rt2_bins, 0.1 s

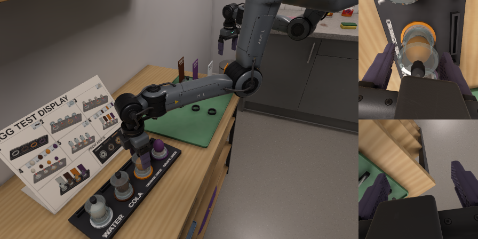R 523 -148 152, 0 0 -100, 0 -100 0, 94. L 151 624 97, 0 0 -100, 100 6 0, 68. Base. Camera -367 797 680, 65 -43 -63, -58 -81 -4

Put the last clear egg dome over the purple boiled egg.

0 128 128 128 128 128 128 0 128 128 138 128 128 128 72 128 128 128
